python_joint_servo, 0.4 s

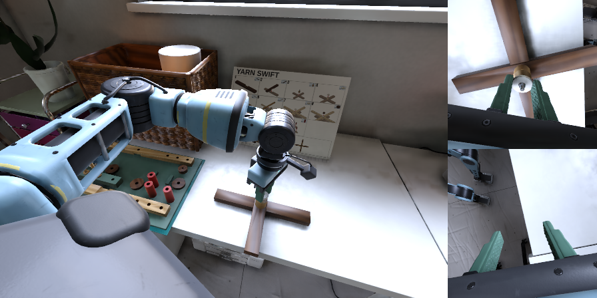R joints 111 44 -66 90 101 -98 -65, 539 -210 180, -14 33 -93, 92 39 0, 62. L joints 119 38 -95 103 87 -84 -29, 509 165 78, 0 -1 -100, -100 8 0, 29. Torso joints 338. Base. Head 39 41. Camera 201 53 511, 58 48 -66, 64 -77 0
right.servo_j([1.931, 0.761, -1.159, 1.574, 1.767, -1.702, -1.138])
right.gripper.move(0.062)
left.servo_j([2.077, 0.661, -1.653, 1.802, 1.513, -1.461, -0.501])
left.gripper.move(0.029)
torso.move(0.338)
base.move(0.000, 0.000, 0.000)
head.move(0.688, 0.722)

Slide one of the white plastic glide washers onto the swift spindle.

right.servo_j([1.932, 0.760, -1.160, 1.572, 1.767, -1.702, -1.138])
left.servo_j([2.044, 0.660, -1.666, 1.794, 1.482, -1.436, -0.503])
left.gripper.move(0.000)
